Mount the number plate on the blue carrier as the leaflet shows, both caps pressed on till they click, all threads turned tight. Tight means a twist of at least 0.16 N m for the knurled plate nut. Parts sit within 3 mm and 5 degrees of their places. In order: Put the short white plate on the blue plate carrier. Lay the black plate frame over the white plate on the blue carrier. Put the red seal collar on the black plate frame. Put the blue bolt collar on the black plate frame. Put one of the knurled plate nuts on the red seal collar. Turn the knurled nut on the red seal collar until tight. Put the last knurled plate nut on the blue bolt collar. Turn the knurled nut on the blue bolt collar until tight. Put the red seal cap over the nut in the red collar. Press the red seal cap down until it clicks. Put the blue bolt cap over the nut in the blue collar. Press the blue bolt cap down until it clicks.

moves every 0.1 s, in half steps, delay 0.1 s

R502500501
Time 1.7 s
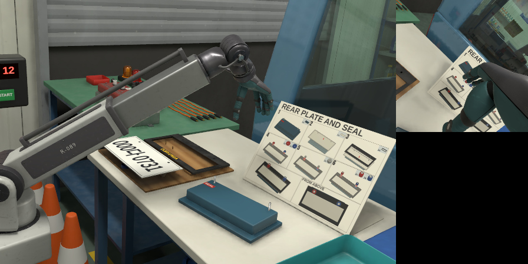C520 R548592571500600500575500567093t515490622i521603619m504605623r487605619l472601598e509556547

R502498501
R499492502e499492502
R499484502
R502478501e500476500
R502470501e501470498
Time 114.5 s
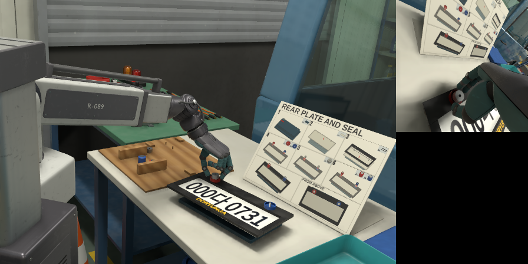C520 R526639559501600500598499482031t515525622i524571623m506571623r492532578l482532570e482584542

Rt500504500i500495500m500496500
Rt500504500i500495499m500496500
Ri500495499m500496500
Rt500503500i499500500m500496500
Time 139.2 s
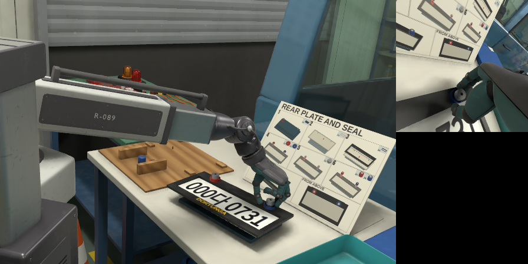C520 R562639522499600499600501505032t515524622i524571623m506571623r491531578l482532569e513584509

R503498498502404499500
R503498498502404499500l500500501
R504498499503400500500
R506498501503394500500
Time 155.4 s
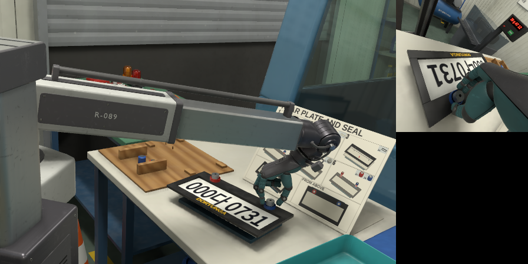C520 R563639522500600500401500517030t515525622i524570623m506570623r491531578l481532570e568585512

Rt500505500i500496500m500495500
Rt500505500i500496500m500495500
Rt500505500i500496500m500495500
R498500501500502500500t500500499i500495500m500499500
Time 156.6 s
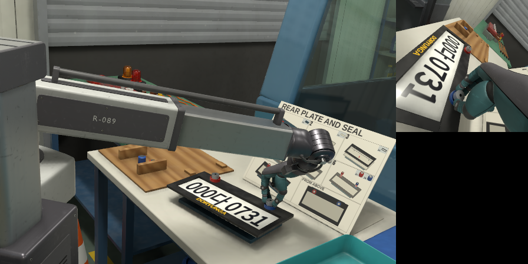C520 R563639521499600500452500588014t514534622i524563623m506563623r492530573l483531564e559585494

R497500500499616498500t503514495m500492497r500499496l501500496
R494500499499618498500r500499496
R494500499499618498500r500499496
R496500501499614498500r500499496l500500498
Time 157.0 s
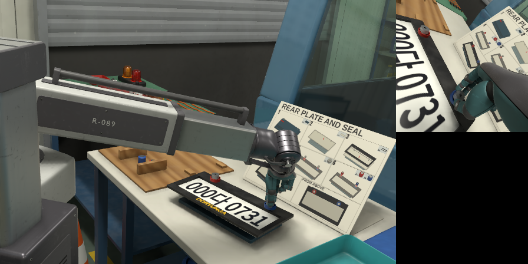C520 R563639521499600500534500594014t514534622i524563623m506563623r492529569l484530559e537584487

R494500502499606498500
R494500502499598498500
R495500504499596498500t503512495i498491498r500500497l500501499
R495500504497596500500
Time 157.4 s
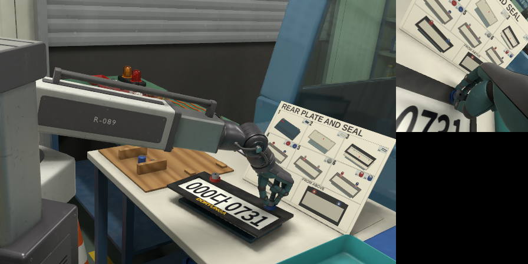C520 R562639521499600501586501552014t515535622i524564623m506564623r492528566l483530557e518584495

R497502505497600500500
R497502505497608500500
R498502507497614500500
R499502506496616501500
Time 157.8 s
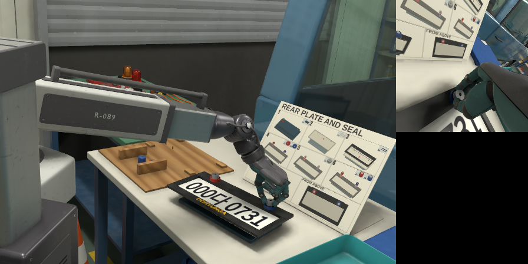C520 R562639522500600501596500471014t516535621i524565623m506563623r492528564l483531556e513584511

R499500506497616502500
R501500504498616501500
R501500504498616501500
R501500504498616504500
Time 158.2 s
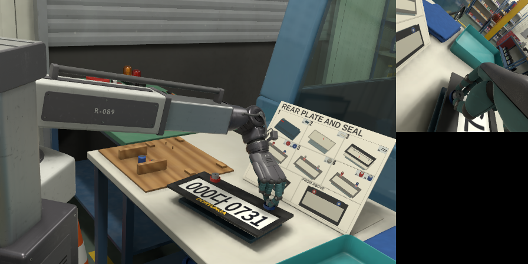C520 R563639522501600501542500409014t516534622i524563623m506562622r492528564l483531556e525584530

R502500503500618503500
R501500502500616503500
R500500500500594503500
R500500500498550504500
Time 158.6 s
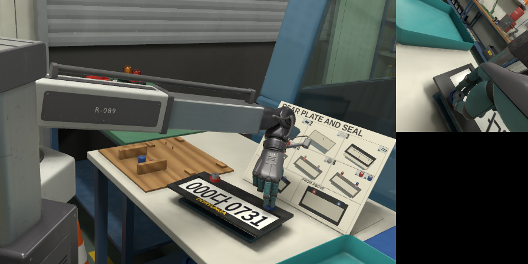C520 R563639522501600501461501408014t516533622i524563623m506562622r492528564l483531556e547585537

R498500501498516501500
Rt501513496i499494498m500495498r500501498
Rt500510497i499495499m500496499
Rt500506498i499497499m500498499r500500499
R498500501501498502500t500501500i500499500m500499500r500499501
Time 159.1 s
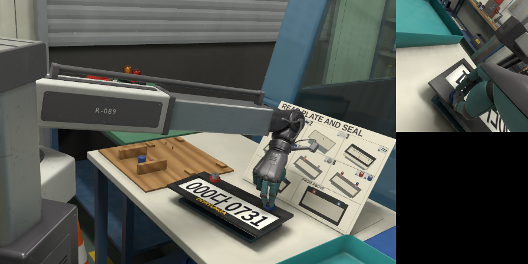C520 R563639522500600500448500414014t516532622i524562623m506561622r492528563l483531556e553585536

R498500501500496500500t500500499i500501500m500501500
R500500503500490500500t500500499
R500500503500472500500t500500499i500501500m500502500
R499500506500438500500t500499500i500501500m500502500
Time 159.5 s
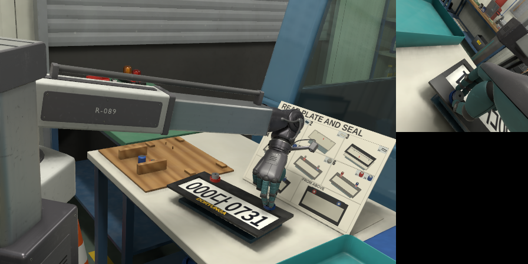C520 R563639522500600500451500413017t516531622i524564623m506562622r493528565l483531556e552585536

R498500504500408497500t500496500i500504500m500505500
R498500501500392497500t500493501i499507500m500508501r499501505l500500506
R497500502500386500500m500509501r499501506l500499507
R497500502499386498500t499497500i500502500m500505500r499503509l499501507
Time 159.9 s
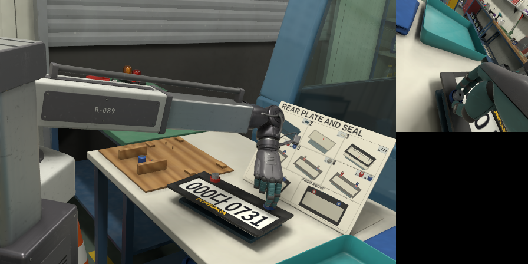C520 R563639522500600501509501400026t516527622i524568623m506567622r492528566l483531558e536585536

R496498501500384497500m500501500l500500504
R496498498502384499500m500499500r500502505
R496500498502384499500r500501504l500501506
R499500498503384498500m500499500
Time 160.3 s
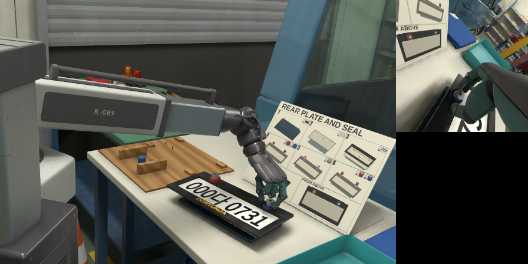C520 R562639522499600499581501441032t515524622i524571623m506572623r491531575l483531565e518584523

R499498498503388498500
R500498497503396498500l500501502
R503498498503402498500
R504498499503404500500
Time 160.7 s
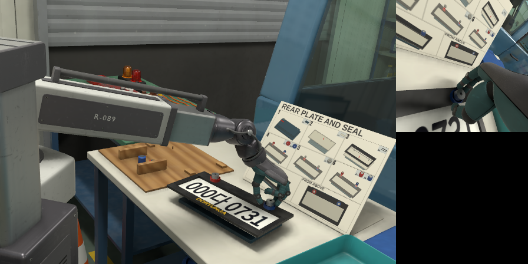C520 R562639522499600499598501519031t515524622i524571623m506571623r491531578l482532570e513584503

R504498499503404500500
R504500499503400500500
R503500500503392500500
R504498502504386502500
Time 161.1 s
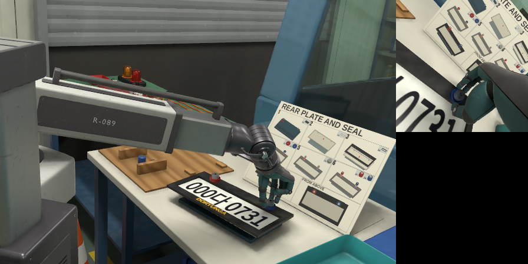C520 R562639521501600498562501579031t515524622i524571623m506571623r491531579l482532570e524584490

R505498503502384503500
R505498503502384503500
R505498503501384504500
R502498503500382503500
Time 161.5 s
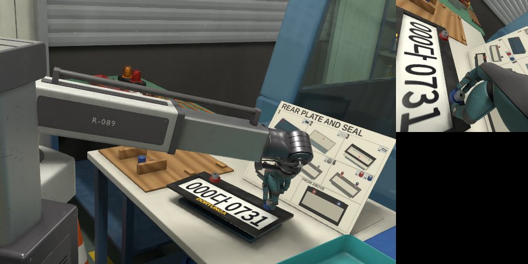C520 R563639521502600499483501598031t515524622i524571623m506571623r491531579l482532570e547585489

R499498506500384503500
R499498506500414503500
R499498506500458503500
R500498503
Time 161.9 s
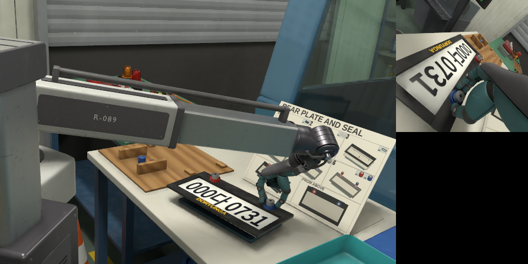C520 R563639522501600500419501558031t515524622i524571623m506571623r491531579l482532570e564585501

hold
hold
hold
Rt500502500i500498500m500498500
Rt500504500i500495500m500495500
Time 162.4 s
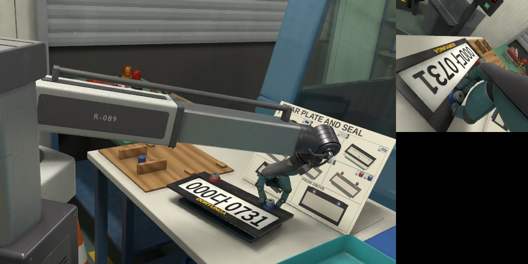C520 R563639522500600500416500554031t515524622i524570623m506571623r491531579l482532570e565585502

Rt500504500
Rt500504500i500495500m500495500
Rt500504500i500495500m500495500
Ri500495499m500495500
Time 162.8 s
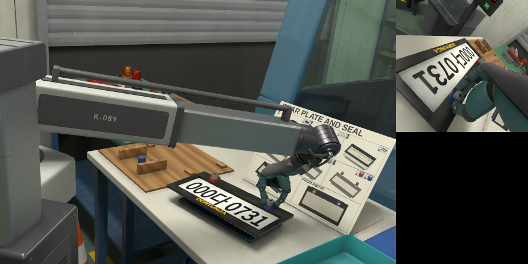C520 R563639522500600500416500554020t515529622i524565623m506564623r491531579l482532570e565585502

Rt500504500i500495499m500498500
Rt500501500i499500500
Rt501508497i499497499m500495498r500499497l500500499
Rt502516494i498492498m500491496r500499496l501499496
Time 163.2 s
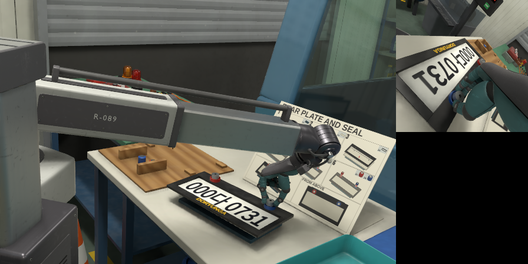C520 R563639522500600500416500554017t515531622i524563623m506563623r491531578l482532570e565585502

R498500501500510500500t502519492i498489497m500489495r500499496
R500500500498552501500r500499496l502499496
R500500497498594501500t502518493r500499496l502500496
R499498498500614500500r500499496l501500496
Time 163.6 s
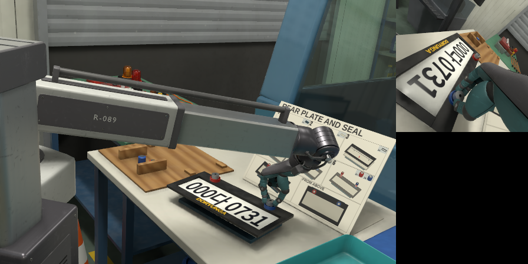C520 R563639522500600500425500567014t515533621i524562623m507562622r492530574l483531566e563585499

R499498498500618500500m499489495r500499496l501499496
R497500500500620500500r500499496l500499496
R496500498499620498500r500499496
R494500499499618498500i498489497r500499496l500500498
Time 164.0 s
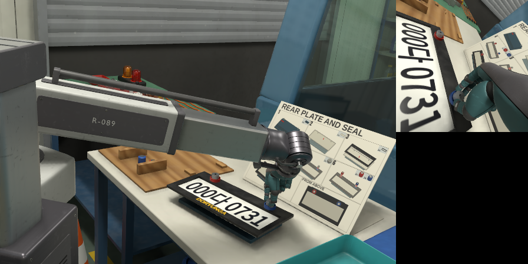C520 R563639522499600500512500599014t514533621i524562623m506562622r492529569l484530559e543585488

R496500501499616498500r500500496l500501498
R496500501499610498500
R496500501499602498500
R496500501499596498500t505516493m499487495r500500497
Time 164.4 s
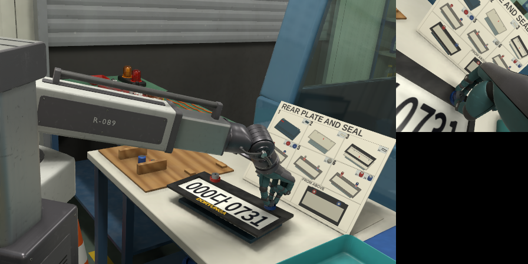C520 R562639522499600501580501559013t513534621i524562623m506563623r492528566l483531557e522584492

R497500502497596500500
R497500502497598500500
R497502502497606500500t508516494m500487495
R497502502496616501500
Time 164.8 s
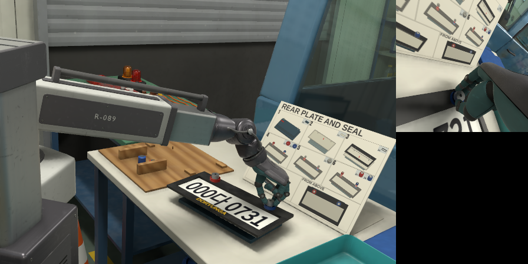C520 R563639522500600501600501493013t511534620i524562623m506563623r492528565l483531556e513584506

R498502504496620501500
R499500506498620501500t511517494m499487495r500501498
R500500503497620502500
R500502500497606502500
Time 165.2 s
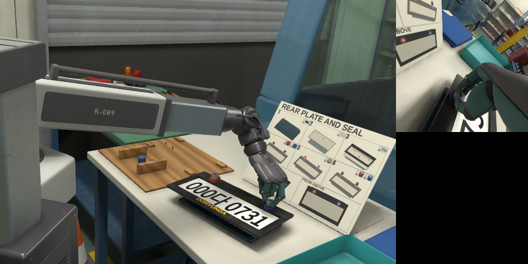C520 R563639522501600502560501420013t512534621i525561622m506563623r492529564l483531556e520584526

R499500498497564502500
R497500500
Rt512518492
hold
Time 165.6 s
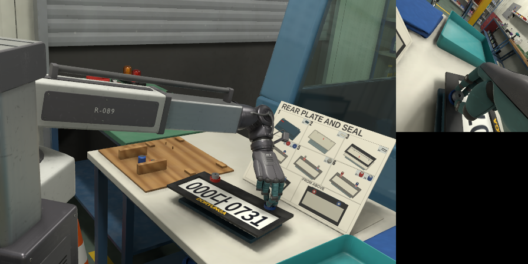C520 R563639522500600500526500403013t512533621i524562623m506560622r492529564l483531556e531585534

hold
Rt510517493m500492496
R502500503500498500500t504508498i499495499m500497499r500500499
R502500503500494500500t500500501i500501500m500501500r499500500
R502500503500486500500t500499500r499500500
R501502502500464500500m500501500r500500499
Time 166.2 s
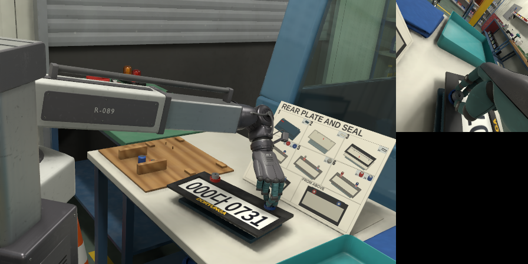C520 R563639522500600500528500404014t512533621i525563623m505561622r492529564l483531556e531585534

R500502503500440500500t501499500i500501500r500500499
R500500503500426500500t501499500i500502500m500501500
R498500501500418497500t501494500i500506500m500507500r500500502l500500502
R498500501500414497500t501494500i499507500m501509500r500501507l500499505
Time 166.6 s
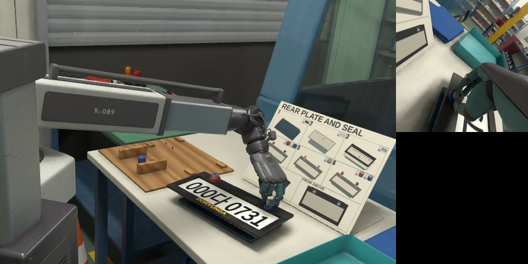C520 R563639522499600500556500417017t512531621i525565623m505562622r492529564l483531556e523584528

R498500501502420499500t502495500i499504500m501510500r500501505l500500506
R500498500502450499500m501504500l500501507
R500498500m500500501r499501507l500501506
R500500503500496500500r499501507
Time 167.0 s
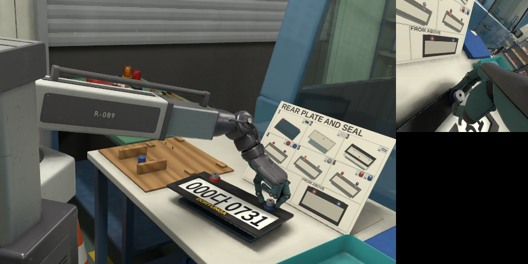C520 R563639522500600500593500463032t514525621i524571623m506573622r492530570l483531563e515584516

R500500503
Rm500499500r500501502l500501502
Rt500501500i500499500m500497499r500501501l500501504
Rt500504500i500496500m500494499
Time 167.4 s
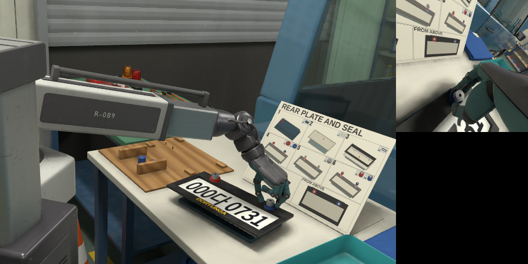C520 R563639522500600500594500465031t515525621i524571623m506571623r491531577l482532567e515584516

Ri500496500
Ri500495500m500496500
Rt500503501i500495500m500496501
Ri500495500m500496501
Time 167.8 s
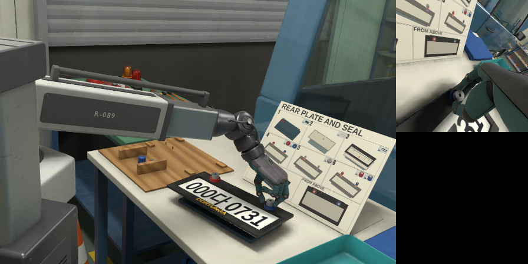C520 R563639522500600500594500465022t515528621i524565623m506565623r491532578l482532570e515584516

Rt500504500i500498500m501500500
Rt500505500i500501500m500501499
Rt500505500
Rt501506498i499494499m500494498r500499499
Rt502513495i498488498m500489497r500499496l501499497
Rt502519491i498485496m499486495l501499496
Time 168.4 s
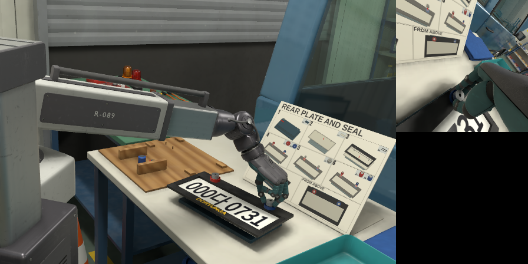C520 R563639522500600500594500465017t515533622i524565623m506564623r491532578l482532570e514584516

R500500503500508500500i498487497m499488496r500499496
R500500503500546500500t503520492i498488497r500499496l501499496
R500500503500588500500r500499496l501500496
R500502503498610501500t505520492i498490497r500499496l501500496
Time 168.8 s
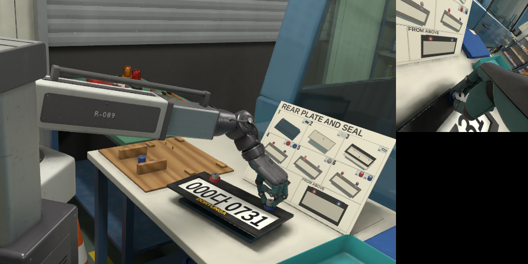C520 R563639522500600500588500453014t513533622i524562623m506562623r492530574l483531565e516584519

R498502501498616501500m499488495r500499496l501500496
R498502501498616501500t508520492r500499496l501500496
R498502501500608503500t511519492r500499496
R500500503500568503500i498490497r500499496l500500498
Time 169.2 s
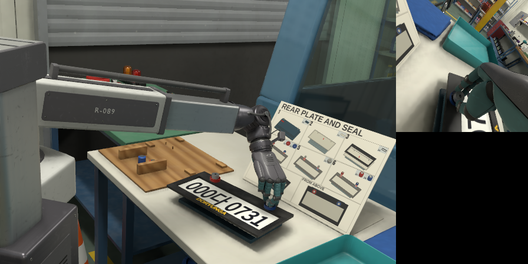C520 R563639522501600500526500404012t508534621i524561622m506562623r492529569l484531559e531585534

R501500502498528501500t514518493i498488497m500491496r500500496
R501500502
hold
Rt512514495i497491497m500494497r500500498
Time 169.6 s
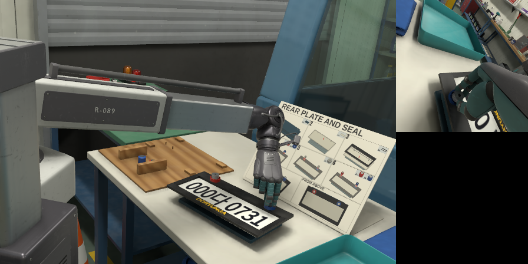C520 R563639522501600500496500400010t508535620i525561623m506559622r492529566l483531557e539585537

Rt504505499i499497500m500498500r500500499
R502500503501498502500t501500500i500501500m500501500r500500501
R502500503501494502500t501499500i500501500
R501500502500484500500i500501500m500501499
R501500502500456500500t501499500i500501500r500500499
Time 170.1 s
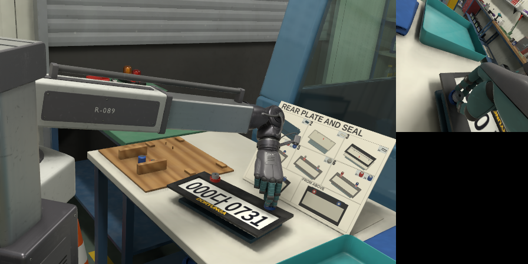C520 R563639522500600500500500400013t507534621i525562623m506561622r492528567l483531557e539585537

R501500502500428500500t501497500i500503501m500503500r500500499
R498500501502410499500t503493500i499508500m500507500r500500503l500500502
R498500501502400499500t506490501i499508500m501510500l499500505
R498500501500396497500t505494501i499506500m501506501r499502506l499501510
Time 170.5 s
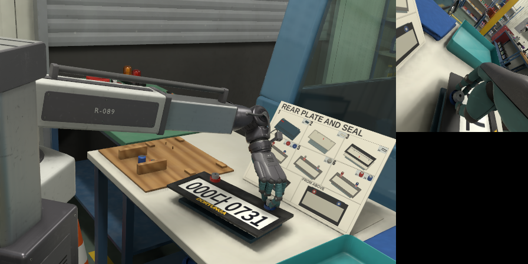C520 R563639522499600500551501414024t510528621i525568624m506567622r492528568l483531558e528585532

R497500500500402497500t504498501i499501500m500502501r499502506
R497498500500438497500i499499499m500499500r500502506l500500502
Ri500500499r500501503l500501502
R500500503500496500500i500500499r500501503l500501505
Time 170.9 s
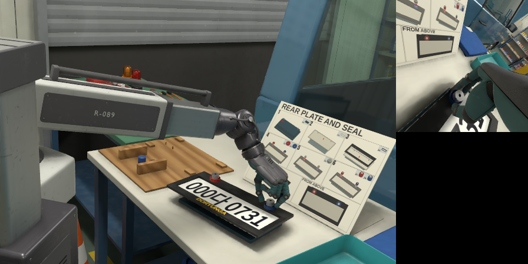C520 R563639522500600500589500455031t514524622i524570623m506571623r492531576l482531565e516584519

hold
Rl500501502
Rt500502500m500499500l500500501
Rt500505500i500497500m500496500l500500501
hold
Rt500505500i500497500m500496500
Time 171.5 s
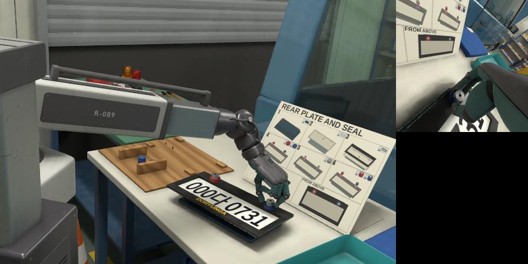C520 R563639522500600500589500455028t515527622i524570623m506569623r491532579l482532570e516584519

Rt500504500i500497500m500496500
Rt500504500i500497500m500496500
Rt500504500i500497500m500496500
Rt500499500i500497500m500501500
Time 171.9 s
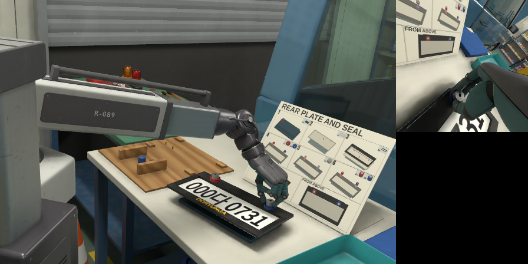C520 R563639522500600500589500455019t515531622i524566623m506564623r491532579l482532570e516584518

Ri500497500m500501500
Rt501504499i499500500m500497499
Rt502513496i499496499m500493498r500499496l501500498
Rt502514496i499495499m500493498l501499496
R501500502500506500500t501514495i499494498m500493497r500499496l502499496
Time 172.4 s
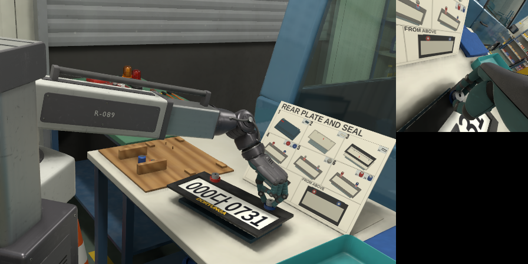C520 R563639522500600500589500455017t515532622i523564623m506563623r491531578l482532570e516584518

R501500502500542500500t501515495i499493498m499492497r500499496l502499496
R501502502500582500500r500499496l501499496
R501502502500602500500t503516494r500499496l501499496
R501500502498604501500t505518493i499493499m500491497r500499496l501499496
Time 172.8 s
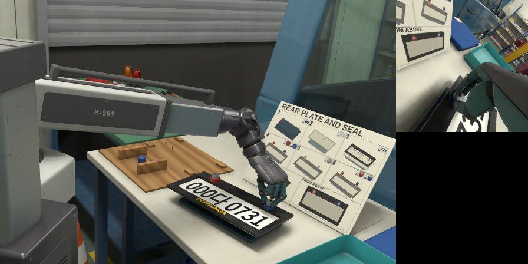C520 R563639522500600501572500431015t512533622i523563622m506563623r492530573l484530564e520584525

R501500502498604501500t508520492i499492498m500491496r500499496l501500497
R501500502498598501500r500499496
R502500503500562503500t511519492m500491496r500499496l500501499
R504500502500524503500t513518493i498491498r500499496l500501499
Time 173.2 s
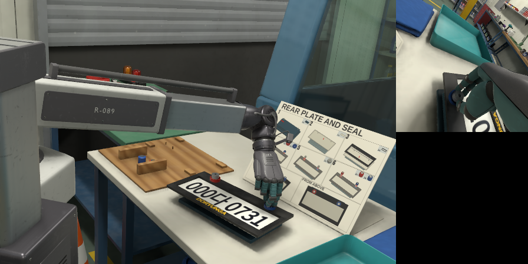C520 R563639522501600500507500400010t508536621i524562622m506560622r492529569l484530559e536585536

hold
Rt515518493i497491497r500500497l500501499
Rt512514495i498493498m499494498
Rt504505499i499498500m500498500r500501500l500500501
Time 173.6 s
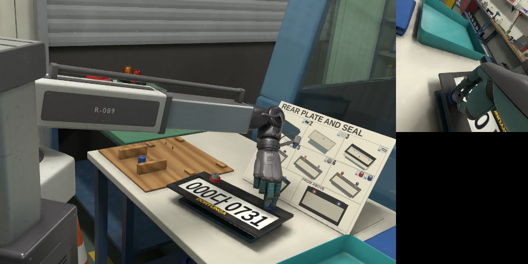C520 R563639522500600500496500400010t507536620i525562623m506560622r492528566l483531557e540585537

Rt500499500i501500500m500501500r500500501
Ri500501500
Rt501499500i500501500
Ri500501500m500501500
Rt502497500i500504500m500503500
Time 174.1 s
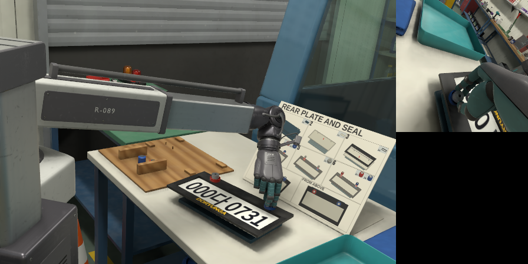C520 R563639522500600500496500400013t506534621i525563623m506562622r492528567l483531558e540585537

Rt504491500i500509500m501508500r500500503l500500504
R498496504500500500500t508486501i499510500m501513500r500500504l499500505
R489472511t507487501i499509500m500512501r499503506
R476448521500498500500t504494501m500506501r499502505l500501508
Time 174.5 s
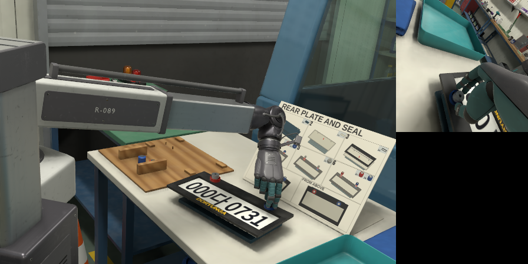C520 R563639522500600500496500400030t510526621i525571623m507570622r492528570l483531561e540585537

R452448543500486500500i500501500r499502506l500501508
R432464562500470500500r500501503l500501502
R422482569500452500500t501500500r500501502l500501502
R425496567500440500500l500501502
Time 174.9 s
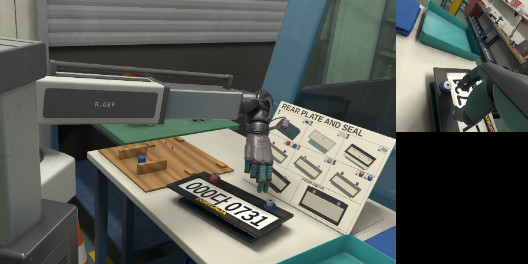C520 R556630528500600500503500400042t514519622i524576623m507576623r491531577l482531568e528576543

R427500565500434500500l500501503
R427500565500432500500
R427500565500432500500
R428500567501432502500l500500501
